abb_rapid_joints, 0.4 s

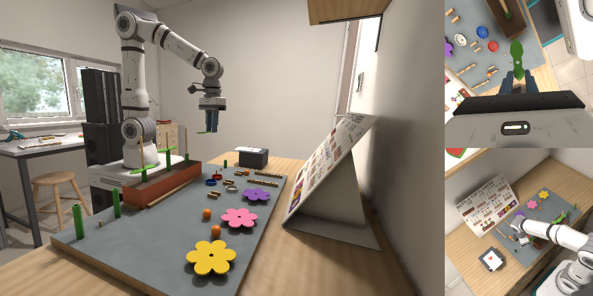R joints -8 -5 127 -1 59 -57, 390 46 186, -1 -2 -100, -91 41 0, 25. Torso joints 397. Camera 748 -665 281, -39 90 -21, 91 40 2
MoveAbsJ [-8.5,-5.4,126.7,-1.0,59.2,-56.8], vmax, fine, tool0;
g_MoveTo 24.8;
Set_torso [397.0];

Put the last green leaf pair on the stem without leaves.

MoveAbsJ [-0.1,-8.9,123.1,-1.4,65.9,-81.9], vmax, fine, tool0;
g_MoveTo 20.9;
